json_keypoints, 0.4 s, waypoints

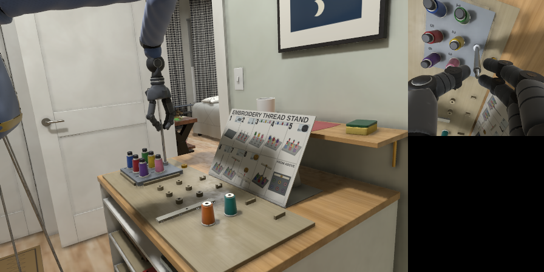R 685 95 217, 0 -1 -100, 94 35 -1, 16, tips 0 -20 176, 15 21 178, -15 15 177. Camera 344 -1099 422, 40 89 -21, 90 -42 -8
{"arm": {"points": [685.9, 96.0, 336.8, 668.6, 89.1, 216.9, 702.2, 101.5, 216.7], "thumb": [0.0, -20.5, 176.4], "index": [15.2, 20.8, 178.0], "middle": [-15.2, 14.9, 176.9]}}

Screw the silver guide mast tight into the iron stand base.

{"arm": {"points": [690.8, 98.5, 337.0, 681.6, 82.1, 217.1, 698.0, 114.4, 216.9], "thumb": [0.0, -20.0, 176.8], "index": [15.2, 18.2, 177.7], "middle": [-15.2, 17.6, 177.3]}}
